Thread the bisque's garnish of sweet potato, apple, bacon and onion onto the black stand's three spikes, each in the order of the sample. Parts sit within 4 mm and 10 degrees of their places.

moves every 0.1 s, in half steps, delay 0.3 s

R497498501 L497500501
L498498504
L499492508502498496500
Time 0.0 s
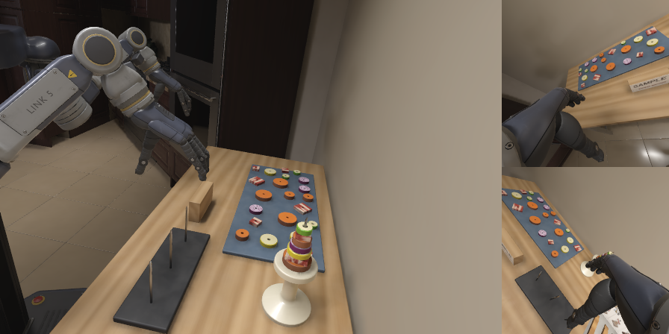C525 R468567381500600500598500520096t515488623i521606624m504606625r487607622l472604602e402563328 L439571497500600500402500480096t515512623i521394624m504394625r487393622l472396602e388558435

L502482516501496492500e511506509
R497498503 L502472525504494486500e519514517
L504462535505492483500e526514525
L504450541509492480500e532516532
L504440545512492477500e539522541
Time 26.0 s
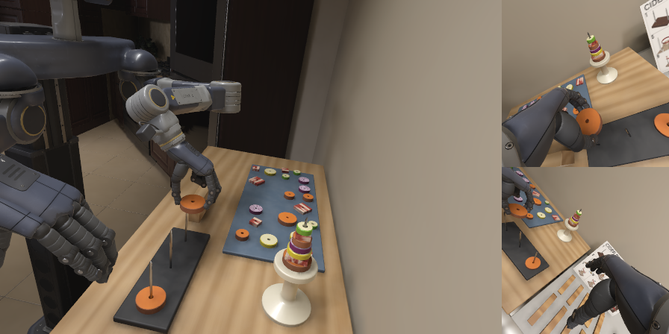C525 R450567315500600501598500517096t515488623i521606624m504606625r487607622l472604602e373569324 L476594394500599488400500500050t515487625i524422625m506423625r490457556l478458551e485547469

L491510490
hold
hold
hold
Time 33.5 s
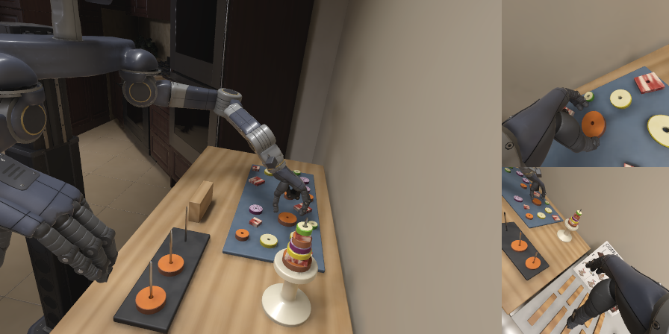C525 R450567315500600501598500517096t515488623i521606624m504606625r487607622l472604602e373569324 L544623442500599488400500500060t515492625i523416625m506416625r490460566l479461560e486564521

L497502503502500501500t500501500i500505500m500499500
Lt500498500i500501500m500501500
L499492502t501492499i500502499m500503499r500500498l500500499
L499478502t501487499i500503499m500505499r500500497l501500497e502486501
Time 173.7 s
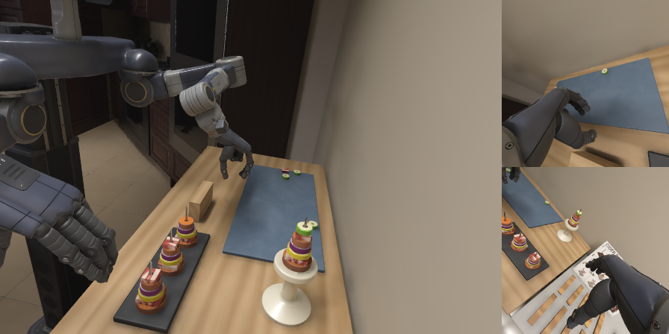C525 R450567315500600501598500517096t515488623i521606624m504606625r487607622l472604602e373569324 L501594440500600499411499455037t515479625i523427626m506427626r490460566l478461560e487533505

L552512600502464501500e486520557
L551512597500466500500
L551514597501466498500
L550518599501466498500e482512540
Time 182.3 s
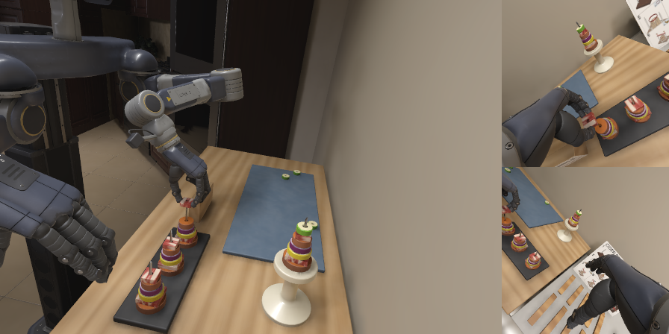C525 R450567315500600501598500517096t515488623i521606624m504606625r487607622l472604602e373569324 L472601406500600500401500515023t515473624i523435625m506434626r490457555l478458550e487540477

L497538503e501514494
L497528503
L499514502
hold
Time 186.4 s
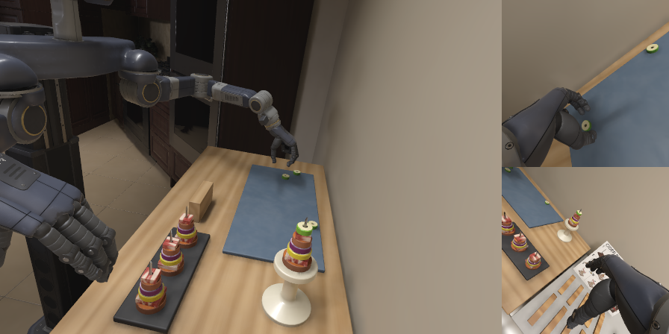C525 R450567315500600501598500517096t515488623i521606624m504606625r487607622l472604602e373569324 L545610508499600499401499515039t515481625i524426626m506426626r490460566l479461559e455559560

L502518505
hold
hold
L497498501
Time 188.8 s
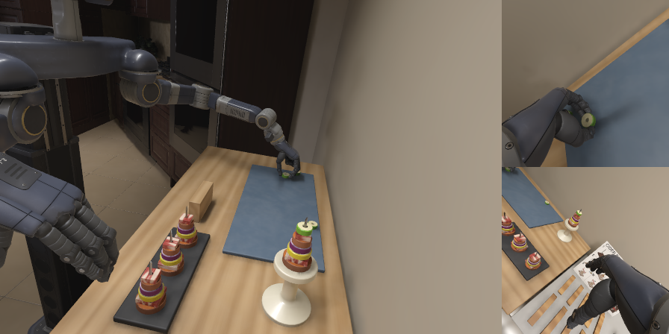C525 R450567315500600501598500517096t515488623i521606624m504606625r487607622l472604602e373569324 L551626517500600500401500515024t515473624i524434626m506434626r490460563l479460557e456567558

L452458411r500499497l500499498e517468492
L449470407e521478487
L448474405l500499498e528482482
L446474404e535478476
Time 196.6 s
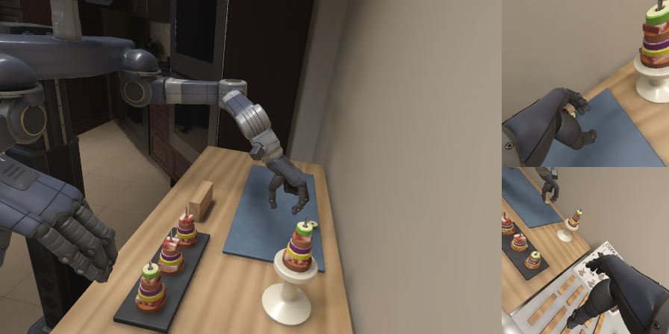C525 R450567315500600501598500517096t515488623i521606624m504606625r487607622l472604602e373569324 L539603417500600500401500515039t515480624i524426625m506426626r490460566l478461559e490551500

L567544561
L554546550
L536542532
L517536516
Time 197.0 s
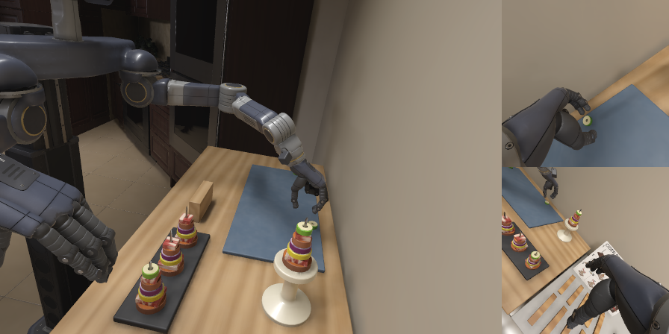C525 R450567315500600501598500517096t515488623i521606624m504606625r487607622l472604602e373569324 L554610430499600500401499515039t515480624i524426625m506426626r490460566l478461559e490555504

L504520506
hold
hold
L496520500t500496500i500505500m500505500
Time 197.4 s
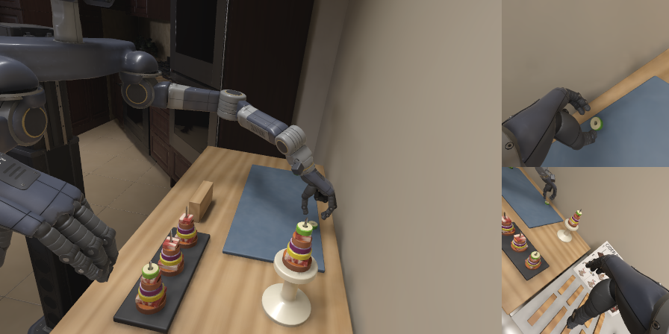C525 R450567315500600501598500517096t515488623i521606624m504606625r487607622l472604602e373569323 L563620437499600500401499516039t515480624i524426625m506426626r490460566l478461559e490561505

L496540500t500495500m500506500
L496542500i500506500m500506500
L497530501t499496500i500506500m500506500
L499516502t499496500i500506500m500506500
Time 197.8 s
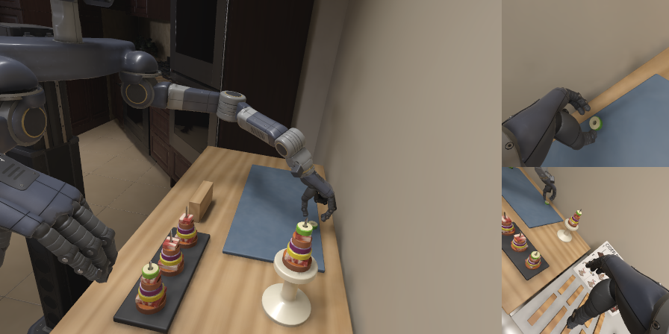C525 R450567315500600501598500517096t515488623i521606624m504606625r487607622l472604602e373569323 L563622437500600500401500515037t516480624i524427625m506427626r490460566l478461559e490563505

L498504504t500496500i500506500m500506500
Lt500499500i499501500m500501500
L498500504t500494499i499503499m500502499r500500499
L498488504t501490498i499504499m500504498r500500497l501500497
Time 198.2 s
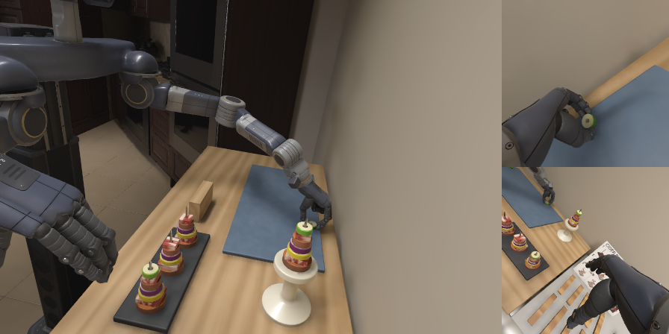C525 R450567315500600501598500517096t515488623i521606624m504606625r487607622l472604602e373569323 L563629437500600500401500516025t515475625i524435626m506435626r490460566l478461559e489566504

L498470504
L495446502t501489497i499506498m500505498r500500497e502472505
L490430498t501490498r500500497l501499498e502462505
L473420488l501499498e504454502
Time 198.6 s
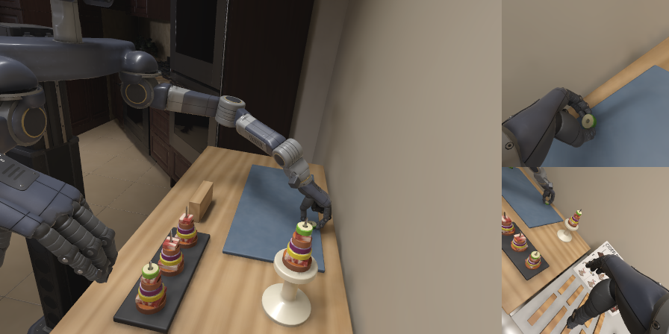C525 R450567315500600501598500517096t515488623i521606624m504606625r487607622l472604602e373569323 L563628437500600500401500515024t515475625i524436626m507436626r490460565l478461559e489566504

L454416475r500500497l500499498
L439424466
L427434459r500499497l500500498
L417446454
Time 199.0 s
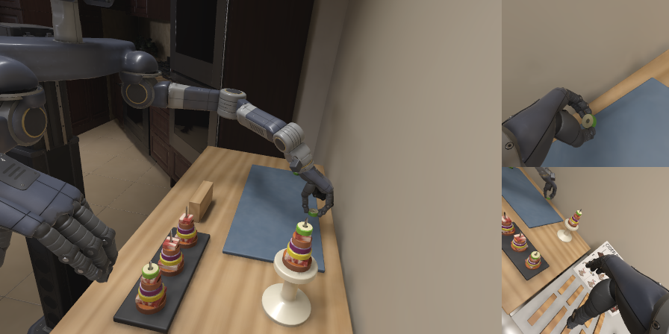C525 R450567315500600501598500517096t515488623i521606624m504606625r487607622l472604602e373570323 L559612435500600500401500515023t515474625i524436625m507436625r490460561l479460555e490556506

L415458451l500499498e500470480
L411468449e501474474
L409474449r499499499e501478463
L407482448e501484459
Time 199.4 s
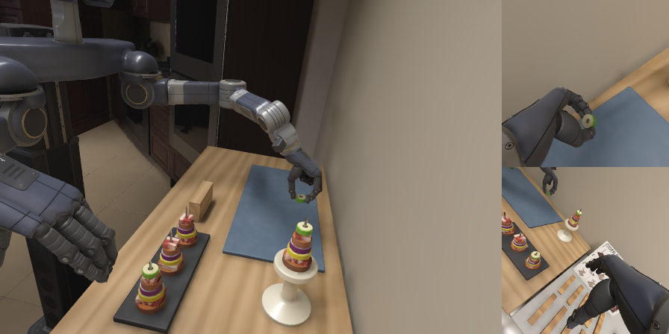C525 R450567315500600501598500517096t515488623i521606624m504606625r487607622l472604602e373569323 L545600427500600500401500515023t515474625i524436625m507436625r490459558l479460553e490551506

L407486448e500486452
L407490448r500499499l500500499e498490445
L405494447e496494439
L405498447e494494436
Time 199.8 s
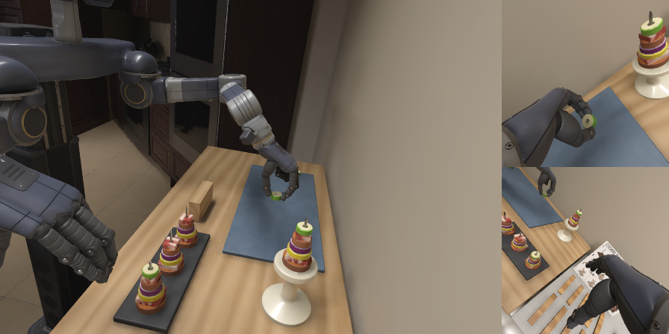C525 R450567315500600501598500517096t515488623i521606624m504606625r487607622l472604602e373569323 L526594415500600500401500515023t515474625i524436625m507436625r490459557l478459552e490545499

L407500448e491496432
L407502448e486498428
L407502448e481500424
L407504448e476502421
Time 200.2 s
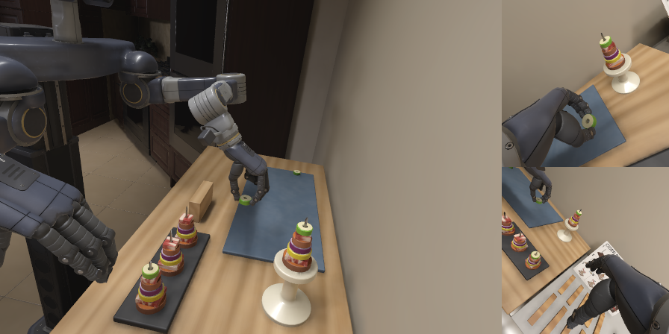C525 R450567315500600501598500517096t515488623i521606624m504606625r487607622l472604602e373569323 L503593402500600500401500515023t515474625i524436625m507436625r490458556l478459551e488543483

L407504448e471504422
L414508453e469506427
L426510460e469508436
L447516472e476510454
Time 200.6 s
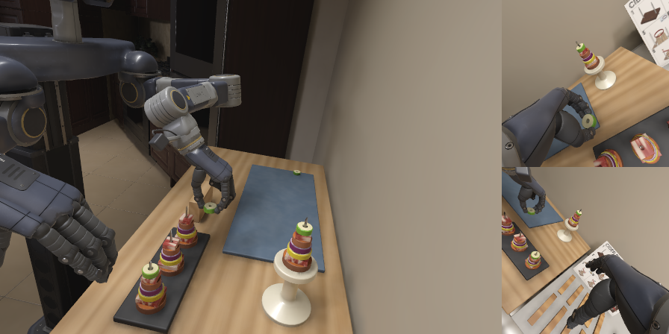C525 R450567315500600501598500517096t515488623i521606624m504606625r487607622l472604602e373569323 L485594392500600500401500515023t515474625i524436625m507436625r490458556l478459551e485543470

L467518485
L485510495
hold
hold
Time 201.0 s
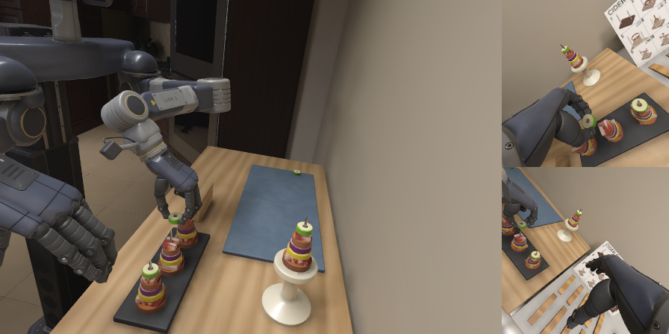C525 R450567315500600501598500517096t515488623i521606624m504606625r487607622l472604602e373569323 L469596382500600500401500515023t515474625i524436625m507436625r490458556l478459551e478544457

hold
L503504503
L505512502
L503520503
L500526504
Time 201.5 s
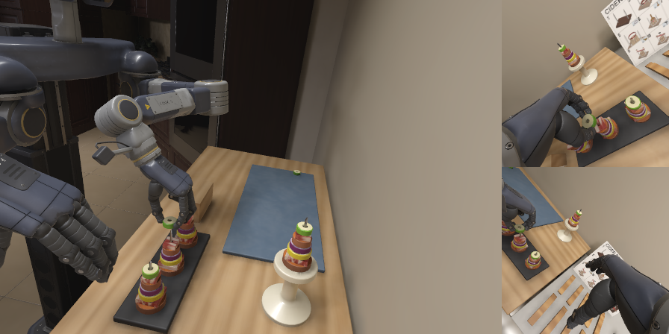C525 R450567315500600501598500517096t515488623i521606624m504606625r487607622l472604602e373569323 L468598382500600500401500515023t515474625i524436625m507436625r490458556l478459551e478545455

L498536504
L499540502
L498530504
L498516504
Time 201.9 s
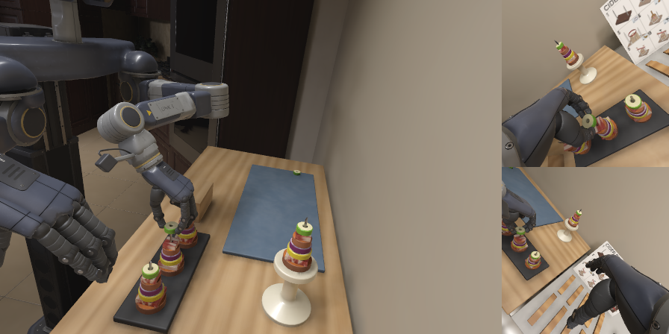C525 R450567315500600501598500517096t515488623i521606624m504606625r487607622l472604602e373569323 L469602382500600500401500515023t515474625i524436625m507436625r490458556l478459551e478548456

hold
hold
L499498502
Li500505499m499505499r500499500
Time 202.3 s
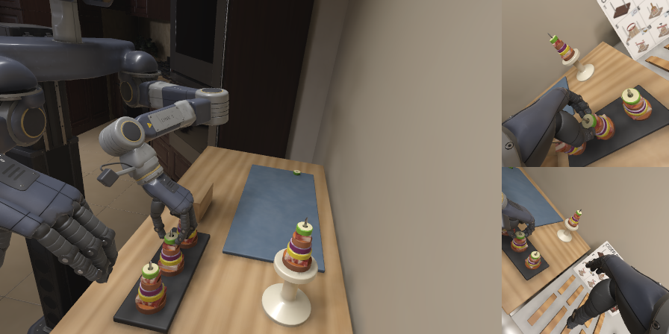C525 R450567315500600501598500517096t515488623i521606624m504606625r487607622l472604602e373569323 L469609382500600500401500515023t515474625i524436625m507436625r490458556l478459551e478552455

Lt501492498i500504499m499503499
Lt500497500i500501500m500501500r500500499
L498500504t500501500i499499500m501499500r500501500
Lt500502500i499498500m501498500
L498498504t500503500i500497500m500496500
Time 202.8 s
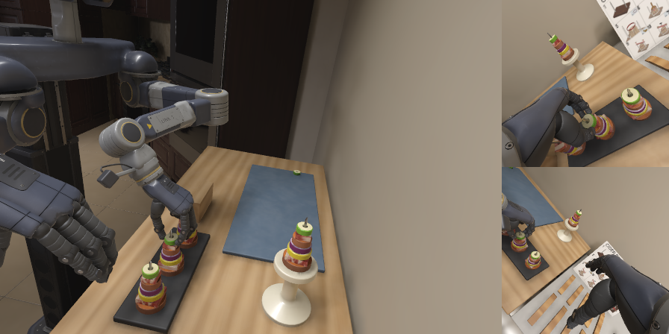C525 R450567315500600501598500517096t515488623i521606624m504606625r487607622l472604602e373569323 L469609382500600500401500515023t515474625i524436626m506436626r490457556l478459551e478552455

L499484502t500504500i500496500m500495500e498484499
L499468502t500505500i500493500m500492500r500501504l500501503
L498446504t500503500r500501503
L503434512r500501507l501502506
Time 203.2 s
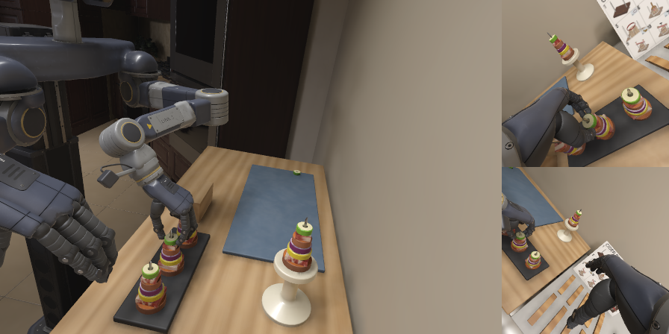C525 R450567315500600501598500517096t515488623i521606624m504606625r487607622l472604602e373569323 L469609382500600500401500515027t515477625i524434626m507434626r490458556l478459551e478552455

L523442541l501500504
L543460572i500499500l501500502e534474572
L556478591r500500502l500500502e539482594
L558492596r500500502e536494601
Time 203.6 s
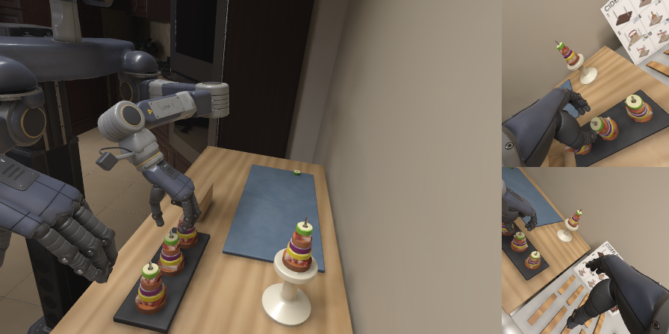C525 R450567315500600501598500517096t515488623i521606624m504606625r487607622l472604602e373569323 L469599382500600500401500515039t515481625i524427626m507426626r490459560l478460554e479546457

L558498596e528498604
L556500595r500500502l500500501e520500607
L556500595e512504610
L558500596l501500501e502506608
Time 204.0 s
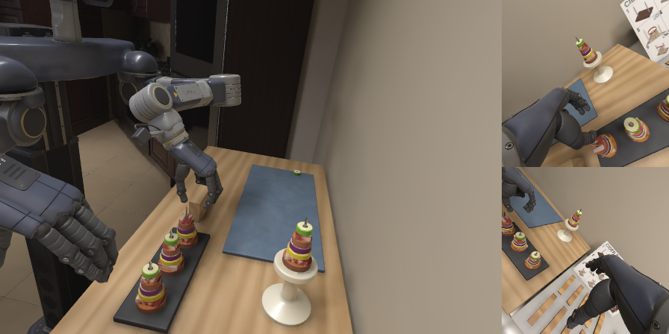C525 R450567315500600501598500517096t515488623i521606624m504606625r487607622l472604602e373569323 L480593400500600500401500515039t515481625i524426626m507426626r490460564l478460558e486542475

L560502597e493506613
L558502596e484508609
L559504594e477512606
L559506594e470514603
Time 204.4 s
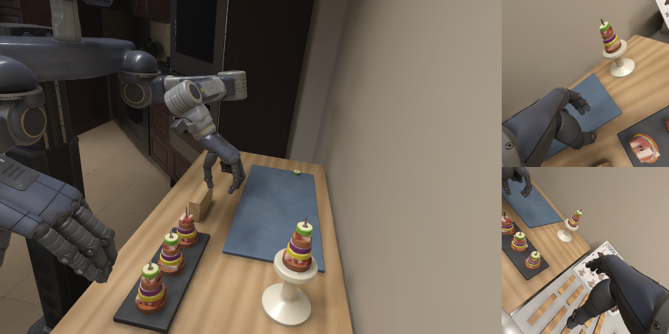C525 R450567315500600501598500517096t515488623i521606624m504606625r487607622l472604602e373569323 L495593422500600500401500515039t515481625i524426626m507426626r490460566l479461559e489543506

L558508596e463516593
L558508596e458518589
L556510595e455520581
L556510595e452518573
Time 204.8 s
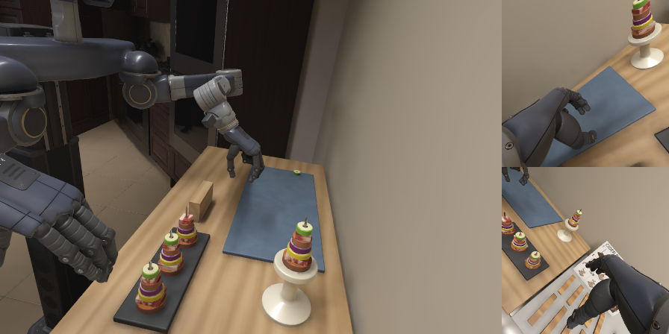C525 R450567315500600501598500517096t515488623i521606624m504606625r487607622l472604602e373569323 L507594440500600500401500516039t515481625i524426626m507426626r490460566l479461559e485545523

L558512596e453518562
L559514594e453518556
L557516593
L557518593
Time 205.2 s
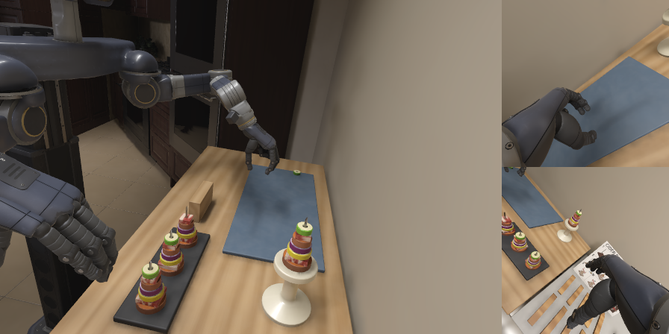C525 R450567315500600501598500517096t515488623i521606624m504606625r487607622l472604602e373569323 L520597460500600500401500516039t515481625i524426626m507426626r490460566l479461559e475549542

L557518593e466524531
L557520593e472516525
L555520592e480520515
L555522592e487522510
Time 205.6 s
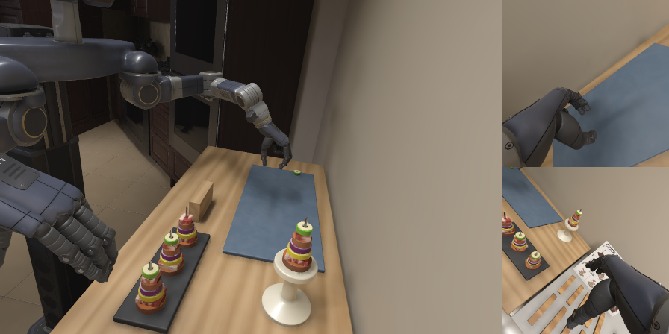C525 R450567315500600501598500517096t515488623i521606624m504606625r487607622l472604602e373569323 L533600480499600500401500515039t515481625i524426626m507426626r490460566l479461559e465554552

L556522591e494520504
L555524592e497518501
L555524592
L554528590
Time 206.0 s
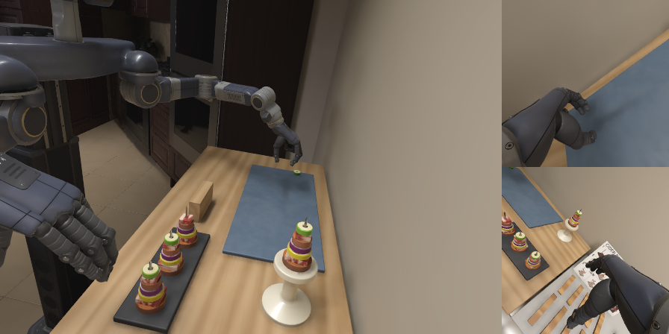C525 R450567315500600500598500517096t515488623i521606624m504606625r487607622l472604602e373570323 L546605500499600500401499516039t515481625i524426626m507426626r490460566l479461559e460558556

L548536578
L539542565
L525540542
L511534520e506512492
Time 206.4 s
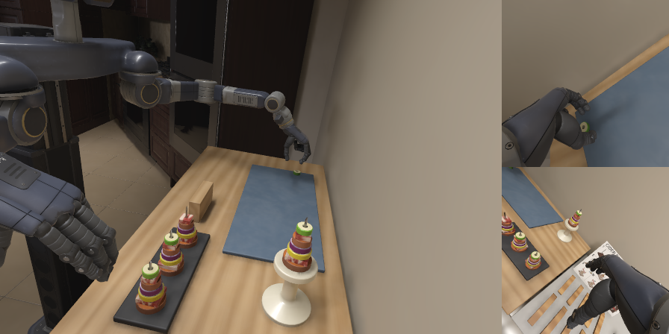C525 R450567315500600501598500517096t515488623i521606624m504606625r487607622l472604602e373569323 L559611519499600499401499515039t515481625i524426626m507426626r490460566l479461559e461563555

L502518505
hold
L497498501
hold
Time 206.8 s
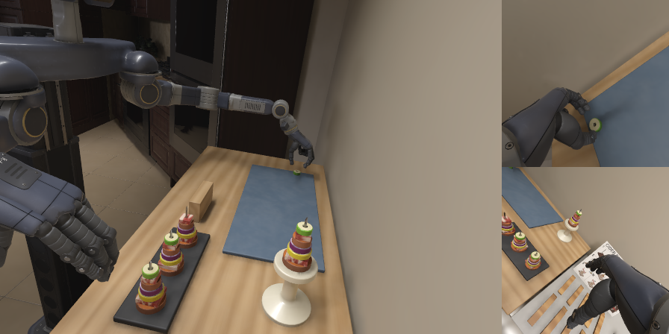C525 R450567315500600501598500517096t515488623i521606624m504606625r487607622l472604602e373569323 L565620529499600499401500516039t515481625i524426626m507426626r490460566l479461559e463568553

L497502501t500494500i500505500m499505500
L497520501i500506500m499506500
L497540503t500494500i500506500m500506500
L497542503t500494500i500506500m500506500
L497530501t500495500i500506500m500506500
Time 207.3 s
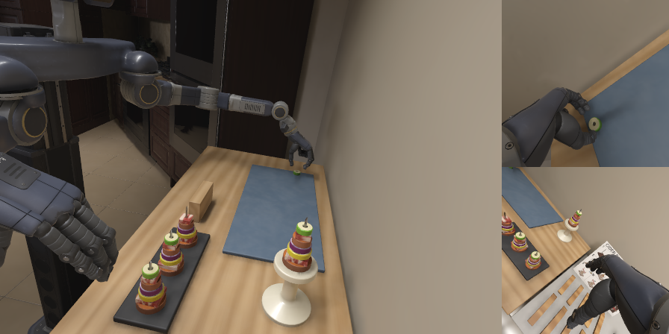C525 R450567315500600501598500517096t515488623i521606624m504606625r487607622l472604602e373569323 L565621529500600500401500515038t515480625i524427626m507427626r490460566l479461559e463568553

L498514499t500499500i500506500m500503500
Lt501495499i500503499m500501499r500500499
Lt502490497i499504498m500502498r500500497l500500498
L497502501t502489497m500503498
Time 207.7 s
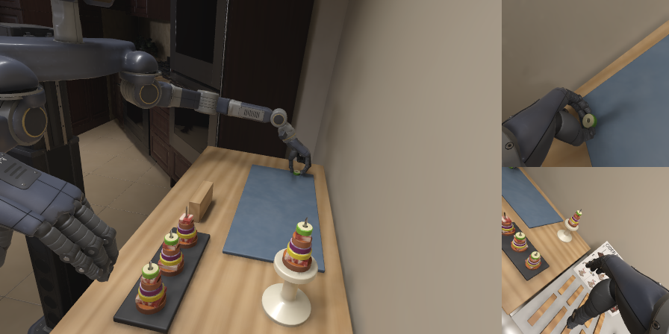C525 R450567315500600501598500517096t515488623i521606624m504606625r487607622l472604602e373569323 L565628530500600500401500515024t515474625i524434626m506435626r490460566l479461559e463573552

L497488501i499506499m500504499r500500497l501500497
L498470499t502490498r500500497
L494448493501500498500i499507498r500500497l501500498e500468509
L485436480r500500497l500500498
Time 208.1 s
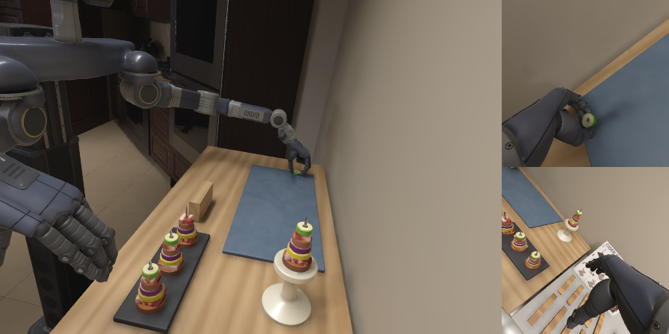C525 R450567315500600501598500517096t515488623i521606624m504606625r487607622l472604602e373569323 L565629530500600500401500515023t514473624i524434626m506435625r490460564l479461558e463573552

L466434459
L450442436r500500497l500500498
L440454423
L438464418r500499497l500499498e491472509
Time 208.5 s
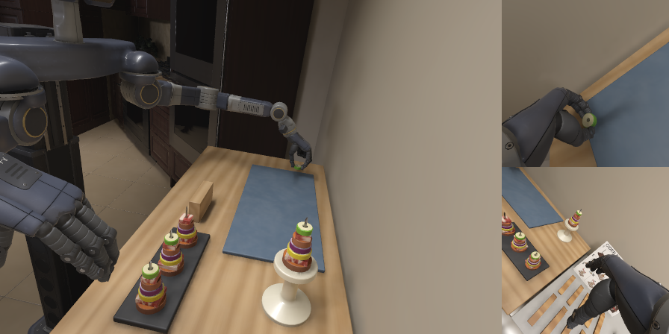C525 R450567315500600501598500517096t515488623i521606624m504606625r487607622l472604602e373569323 L564619528500600500401500515022t515473624i524435626m506436625r490460561l479460555e462567554

L437470415e495470506
L434472416e502472501
L435472414r499499499l500499499e506478496
L435472414e515478491
